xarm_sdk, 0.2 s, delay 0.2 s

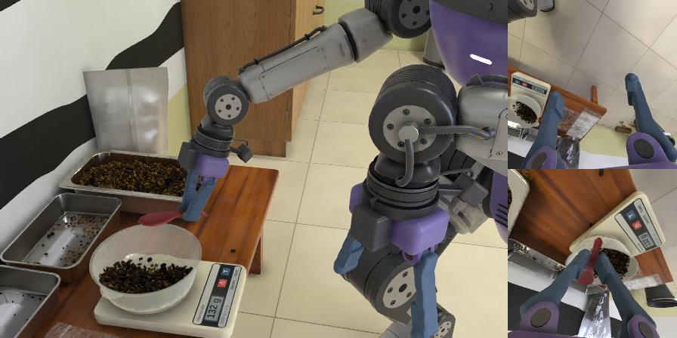R 388 -383 139, 35 -6 -94, 17 99 0, 10. L 353 26 258, 0 0 -100, 0 100 0, 100. Camera 674 275 636, -46 -73 -51, -84 54 -1
right.set_servo_cartesian([388.2, -383.2, 138.7, 180.0, 20.7, 170.1])
right.set_gripper_position(85)
left.set_servo_cartesian([352.6, 26.3, 257.8, 180.0, 0.0, 180.0])
left.set_gripper_position(850)

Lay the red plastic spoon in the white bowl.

right.set_servo_cartesian([451.0, -355.5, 112.7, 180.2, 23.2, 170.2])
right.set_gripper_position(55)
left.set_servo_cartesian([352.4, 26.3, 257.8, 180.0, 0.0, 180.0])
